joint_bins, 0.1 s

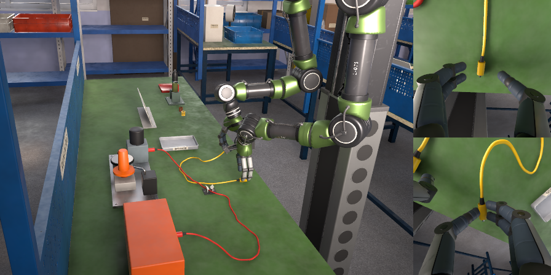R joints 4 -25 113 18 -111 45, 265 -222 887, 9 -16 -98, 70 -69 18, 8, tips 0 -11 144, 12 14 146, -12 13 147. L joints -52 -11 92 33 -54 127, 249 -83 840, -5 0 -100, -4 -100 0, 56, tips 0 37 146, 12 -36 146, -12 -36 147. Torso joints 787. Base. Camera 750 1143 1571, -25 -88 -41, -97 26 4

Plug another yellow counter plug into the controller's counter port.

128 128 128 128 128 128 0 128 128 128 128 128 128 128 128 128 129 129 124 130 129 124 96 128 126 128 128 129 128 128 129 128 128 128 128 128
